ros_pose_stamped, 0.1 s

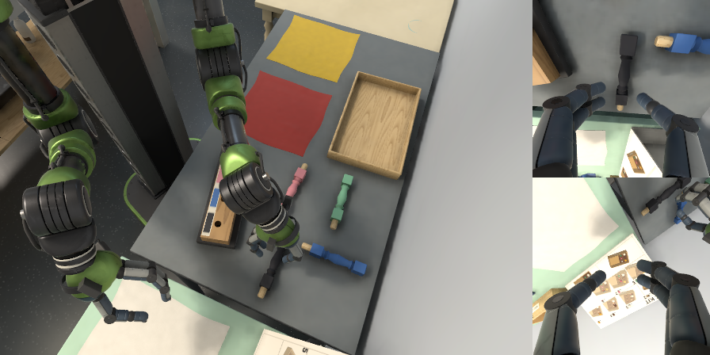R 545 -319 191, 67 27 -69, 3 92 39, 42, tips 0 -30 146, 12 29 147, -12 29 147. L 614 -71 66, 5 -12 -99, 93 36 0, 43, tips 0 31 145, 12 -30 147, -12 -30 147. Base. Camera 759 -243 841, -34 34 -88, 71 71 0
right_pose: {position: {x: 0.5452, y: -0.3195, z: 0.1909}, orientation: {x: 0.086, y: 0.916, z: 0.178, w: 0.349}}
right_gripper: {position: 0.0425}
right_thumb: {thumb_x: 0.0000, thumb_y: -0.0302, thumb_z: 0.1456}
right_index: {index_x: 0.0115, index_y: 0.0294, index_z: 0.1465}
right_middle: {middle_x: -0.0115, middle_y: 0.0294, middle_z: 0.1465}
left_pose: {position: {x: 0.6138, y: -0.0711, z: 0.0662}, orientation: {x: 0.562, y: 0.824, z: -0.034, w: 0.054}}
left_gripper: {position: 0.0431}
left_thumb: {thumb_x: 0.0000, thumb_y: 0.0306, thumb_z: 0.1454}
left_index: {index_x: 0.0115, index_y: -0.0296, index_z: 0.1466}
left_middle: {middle_x: -0.0115, middle_y: -0.0296, middle_z: 0.1466}
base: {forward: 0.0000, left: 0.0000, turn_left: 0.000}

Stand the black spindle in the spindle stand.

right_pose: {position: {x: 0.5456, y: -0.3197, z: 0.1649}, orientation: {x: 0.086, y: 0.916, z: 0.178, w: 0.348}}
right_thumb: {thumb_x: 0.0000, thumb_y: -0.0305, thumb_z: 0.1456}
right_index: {index_x: 0.0115, index_y: 0.0296, index_z: 0.1471}
right_middle: {middle_x: -0.0115, middle_y: 0.0296, middle_z: 0.1471}
left_pose: {position: {x: 0.6141, y: -0.0713, z: 0.0413}, orientation: {x: 0.562, y: 0.824, z: -0.034, w: 0.055}}
left_gripper: {position: 0.0433}
left_thumb: {thumb_x: 0.0000, thumb_y: 0.0309, thumb_z: 0.1454}
left_index: {index_x: 0.0115, index_y: -0.0299, index_z: 0.1469}
left_middle: {middle_x: -0.0115, middle_y: -0.0299, middle_z: 0.1469}
